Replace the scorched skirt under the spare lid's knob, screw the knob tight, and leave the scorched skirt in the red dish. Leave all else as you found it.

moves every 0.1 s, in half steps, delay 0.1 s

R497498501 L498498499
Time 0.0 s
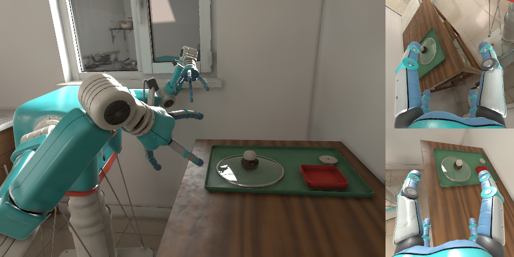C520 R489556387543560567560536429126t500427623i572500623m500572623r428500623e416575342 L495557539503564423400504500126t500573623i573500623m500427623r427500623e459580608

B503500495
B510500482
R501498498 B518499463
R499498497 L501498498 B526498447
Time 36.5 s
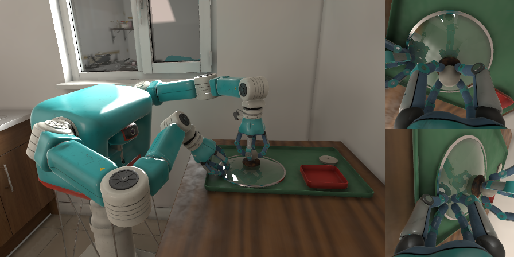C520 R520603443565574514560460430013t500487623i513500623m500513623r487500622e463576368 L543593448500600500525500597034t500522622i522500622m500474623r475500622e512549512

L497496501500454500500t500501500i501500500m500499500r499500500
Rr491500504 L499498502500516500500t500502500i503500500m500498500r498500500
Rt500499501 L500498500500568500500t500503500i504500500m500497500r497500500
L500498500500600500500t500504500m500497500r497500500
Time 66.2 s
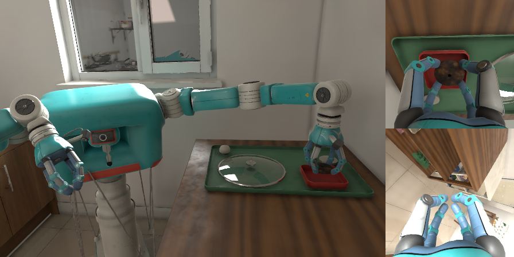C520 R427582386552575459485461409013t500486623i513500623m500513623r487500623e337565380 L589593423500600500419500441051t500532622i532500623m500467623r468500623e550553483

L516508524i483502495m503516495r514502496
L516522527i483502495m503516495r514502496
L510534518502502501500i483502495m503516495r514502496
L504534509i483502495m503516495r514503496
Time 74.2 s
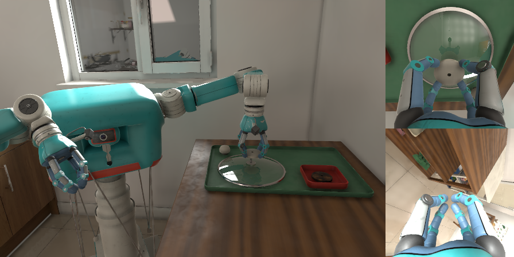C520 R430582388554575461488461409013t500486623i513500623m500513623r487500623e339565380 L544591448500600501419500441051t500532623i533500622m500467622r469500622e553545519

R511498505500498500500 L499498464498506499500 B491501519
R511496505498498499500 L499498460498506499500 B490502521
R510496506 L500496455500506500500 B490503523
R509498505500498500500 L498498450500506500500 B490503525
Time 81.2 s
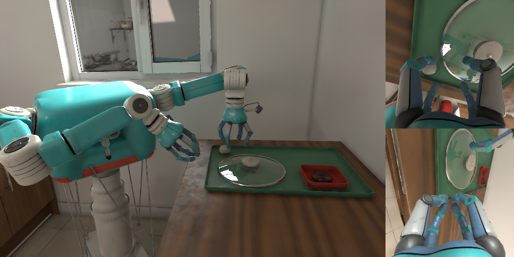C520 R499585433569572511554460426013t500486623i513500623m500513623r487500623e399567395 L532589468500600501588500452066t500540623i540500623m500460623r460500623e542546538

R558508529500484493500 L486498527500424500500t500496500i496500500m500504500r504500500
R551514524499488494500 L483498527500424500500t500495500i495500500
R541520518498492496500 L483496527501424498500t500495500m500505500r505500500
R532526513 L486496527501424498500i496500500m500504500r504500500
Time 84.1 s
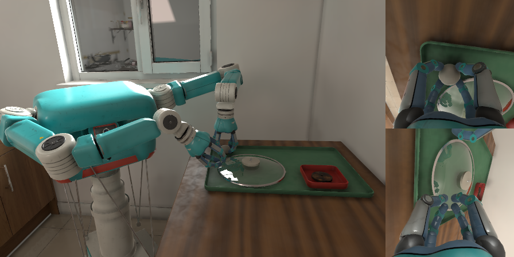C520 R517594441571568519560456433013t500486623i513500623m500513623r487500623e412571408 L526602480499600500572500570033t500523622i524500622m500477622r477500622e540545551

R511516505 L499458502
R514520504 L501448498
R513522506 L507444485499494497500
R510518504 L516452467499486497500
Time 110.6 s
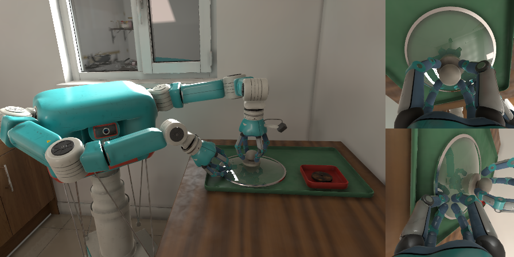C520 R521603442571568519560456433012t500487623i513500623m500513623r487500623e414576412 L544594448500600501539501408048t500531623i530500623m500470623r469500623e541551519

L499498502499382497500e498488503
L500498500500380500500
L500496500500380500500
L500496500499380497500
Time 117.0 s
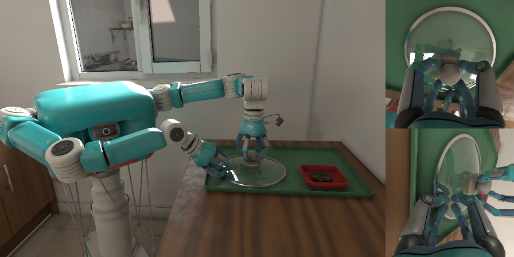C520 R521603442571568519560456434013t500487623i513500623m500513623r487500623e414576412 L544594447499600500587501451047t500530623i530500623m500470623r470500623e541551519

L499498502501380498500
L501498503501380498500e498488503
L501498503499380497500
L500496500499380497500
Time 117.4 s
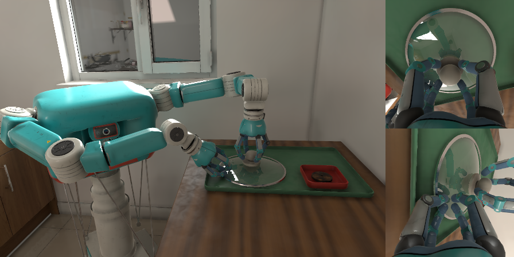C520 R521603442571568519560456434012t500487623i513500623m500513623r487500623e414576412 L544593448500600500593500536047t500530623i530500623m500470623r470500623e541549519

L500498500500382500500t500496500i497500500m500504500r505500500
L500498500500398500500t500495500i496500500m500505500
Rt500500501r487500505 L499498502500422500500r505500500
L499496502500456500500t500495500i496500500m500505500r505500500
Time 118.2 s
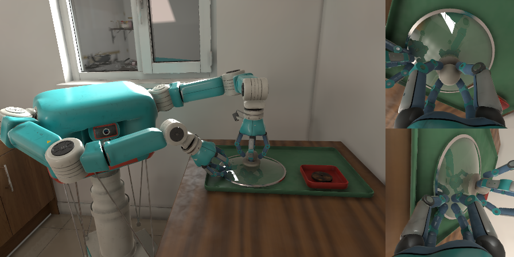C520 R521603442571568519560456434012t500487623i513500623m500513623r486500623e414576412 L544593448500600500528500596037t500525624i525500623m500474624r475500624e541548520

R500510500 L500498500500528500500t500485493i481500491m500522490r522500489
R500514500 L499498502500556500500t500478489i471500484m500530483r531500482
Rr487500505 L499498502500586500500t500478488i471500483m500531481r532500481
R499514502t500498501 L497496501499606502500t500481490i475500487m500527485r528500485
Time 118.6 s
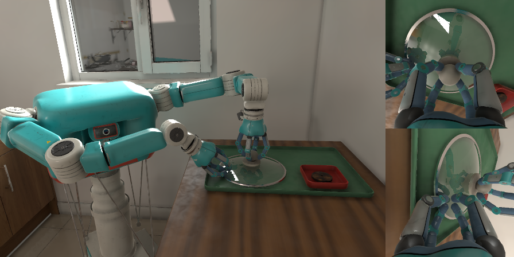C520 R521603442571567519560455433012t500488623i513500623m500513623r487500623e414576412 L544594448500600500554500584033t500523623i523500622m500476623r477500623e541548520

L498496499499616502500t500479489i473500485m500529483r530500483
L498496499499618502500t500478488i471500483m500531482r532500481
Rt500497501 L498496499499618502500m500531481e500500500
Rr485500505 L498496499499616502500
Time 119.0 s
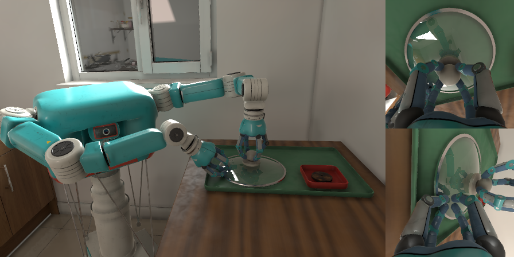C520 R521603442571567519560455433011t500488623i513500623m500513623r488500623e414576412 L544594448500600500599500516033t500523622i523500622m500477623r477500623e541550520

L497496501499616502500
L497496501499616502500
Rt500496502 L497496501502616501500
Rr484500506 L500496500502618501500
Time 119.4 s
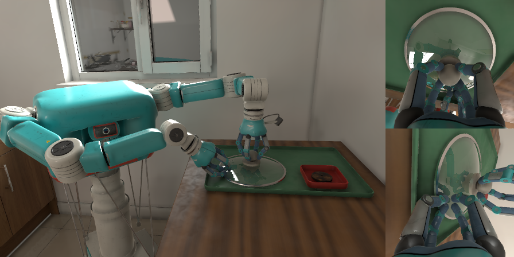C520 R521603442571567519560456433011t500488622i513500623m500513623r488500622e414576412 L544594448500600500570500428033t500523622i523500622m500477623r477500623e541551519

L500498500501618503500
L500498500499616502500t500480490i474500485m500528484r528500484
Rt500495502r483500506 L499500502499616502500t500484493i479500490m500523489r523500489
L499500502501616503500
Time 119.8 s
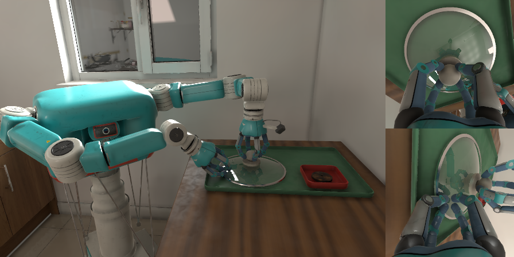C520 R521603442571567519560455433011t500488622i513500623m500513623r488500623e414576412 L544594448500600500502500400033t500523622i523500622m500476623r477500623e541552519

Rt500495503 L499502502502618501500t500483492i477500488m500525487r525500487
Rr482500506 L500502500502618501500t500481490i474500486m500528484r528500484e501500498
L500504500501616503500t500479489i472500484m500530482r531500482
Rt500494503 L500504500501616503500t500478488i471500483m500532481r532500481
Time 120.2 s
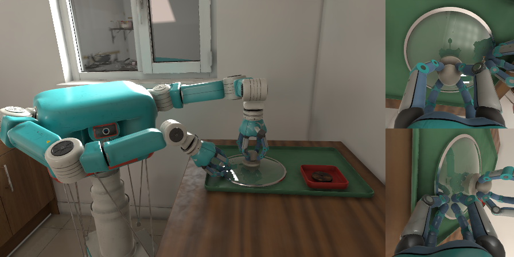C520 R521603442572567519560455433011t500488623i513500623m500513623r488500623e414576412 L544594448501600500426500432033t500523622i523500622m500476623r477500623e541553519

L499504502502608501500
Rr481500506 L499504502502600501500
Rt500493503 L499504502502588501500
L499504502502576501500
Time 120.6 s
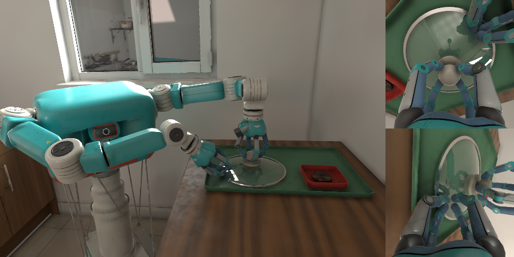C520 R521603443571567520560456433011t500488623i513500623m500513623r488500623e414577412 L544594448500600500400500507033t500523622i523500622m500476623r477500623e541554519

Rt500493502 L499504502502568501500
R501514494t500493502r481500506 L499504502502560501500
L499504502499552502500t500479489i468500481m500533480
Rr480500506 L497504501501544503500
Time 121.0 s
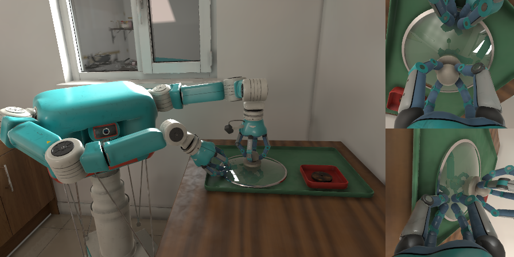C520 R521603443571567520560456433013t500486623i513500623m500513623r488500623e414576412 L544594447501600499411501545032t500521622i525500622m500475623r479500622e542554519

L496504502502528501500i466500480m500534480r529500482
Li467500481r528500483
L497504505502510501500
hold
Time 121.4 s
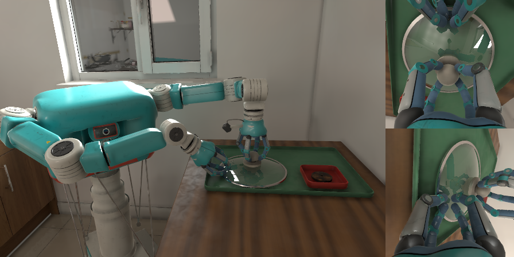C520 R521603443571567520560456433014t500485623i513500623m500513623r487500623e414576412 L544594447501600499416501554032t500521622i525500622m500475623r480500622e542554519

Rt500496502r480500505
Lt500485493i475500488m501526487r522500489
Rt500497502 L498502503502500501500t500495498i491500497m500510497r508500497
L499502502502494501500t500501500i501500500m500499500r499500500
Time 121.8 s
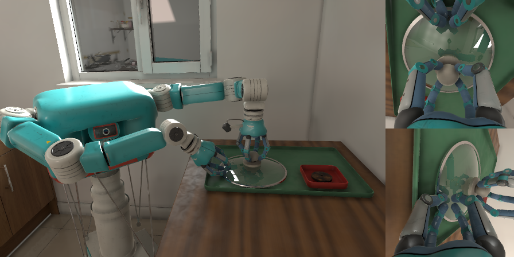C520 R521603443571567520560456433014t500485624i513500623m500513623r487500623e414576412 L544594447501600499416501554033t500521622i526500622m500475623r479500622e542554519

Rt500498501 L498500499t500502500i501500500m500499500r498500500
Rt500498501 Lt500503500i502500500m500498500r497500500
L500500500t500504500i503500500m500498500r496500500
R501514494t500498501 L502496501t500513501i512500500m500489499r484500500
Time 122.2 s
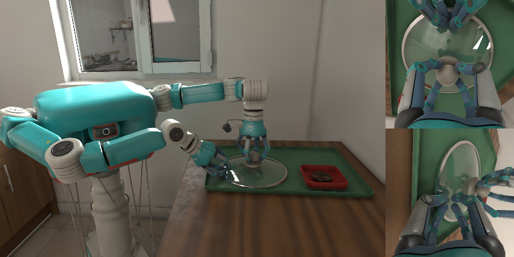C520 R521603442571567520560456434014t500485624i513500623m500513623r486500623e414576412 L544594447500600500414501552040t500524622i529500623m500470624r476500623e542554518

R500508496t500499501 L502480501t500521501i520500500m500479499r477500500
R500498496r481500506 L502460501t500524501i522500500m500477499r475500500
R499488497r482500506 L499446502498498499500i514500500m500485500r483500500
R499482497t500501500 L499438506494496499500t500509500i507500500
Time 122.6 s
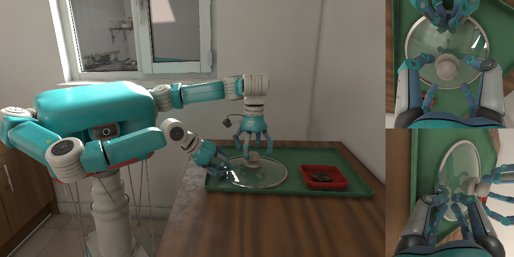C520 R521602442571568520560456434015t500485624i513500623m500513623r483500624e414576412 L544589447500600500415500552081t500546623i547500623m500452623r454500623e541553518

R497478498t500502499r487500503 L499444516483494497500m500499500
R492474497t500499499i504500500m500504500r489500501 L498456527475490494500e507478565
R482466498t500489499i512500500m500512500r493500497 L494466532471488494500i501500500
R473458495t500481499i520500500m500520500r494500495 L493472534468488494500
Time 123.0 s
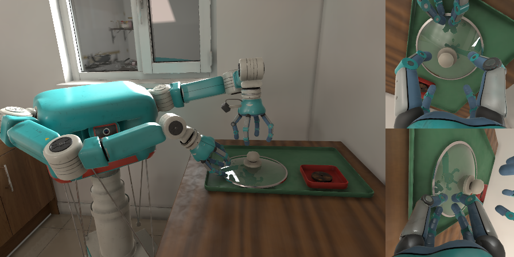C520 R520597441571568519560456433016t500485624i515500623m500514623r469500628e414573411 L544578451504599486412510546089t500551623i551500623m500448623r449500623e542548525

R468454492t500480499i520500500m500521500r494500495 L494476532467488496500
R463448491t500487500i515500500r496500497 L496476533467488496500
R460444492 L493476534466488498500
R460446492r499500500 L493476534466488498500
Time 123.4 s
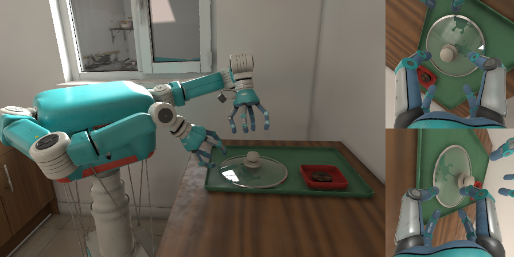C520 R512586439571568519560456433058t500464623i535500623m500536623r464500623e409568404 L543572458510591460409524532089t500551623i551500623m500449623r449500623e540545548

R465452492 L496476533466488498500
R468456492 L497476531468490499500
R476466497 L495478527472492499500
R484478499 L496484521479494499500
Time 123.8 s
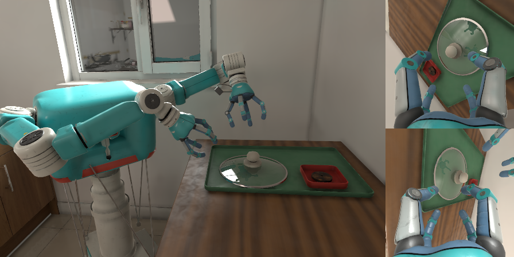C520 R506578437571568519560456433060t500463623i537500623m500537623r463500623e405564400 L542568463515581443407531520089t500551623i552500623m500449623r449500623e536542562

L498490511488496500500
R498496499
R500498500 L499498502
hold
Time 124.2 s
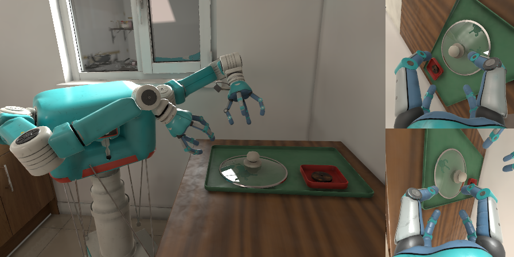C520 R504576437571568519560456433060t500463623i537500623m500537623r463500623e404563399 L542567465516576438407532515089t500551623i552500623m500449623r449500623e531539569

hold
hold
hold
hold
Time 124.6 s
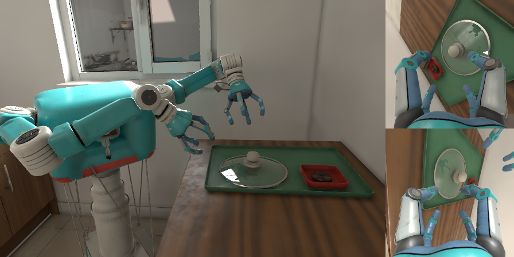C520 R504576437571568519560456433060t500463623i537500623m500537623r463500623e404563399 L542567465516577438407532515089t500551623i552500623m500449623r449500623e531539569

hold
hold
hold
hold
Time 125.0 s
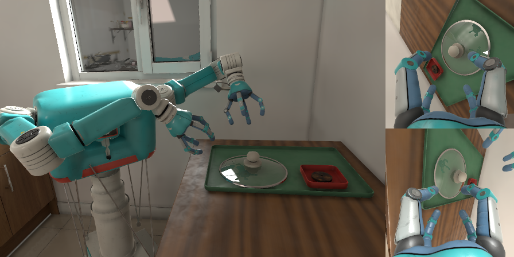C520 R504576437571568519560456433060t500463623i537500623m500537623r463500623e404563399 L542567465516577438407532515089t500551623i552500623m500449623r449500623e531539569

done
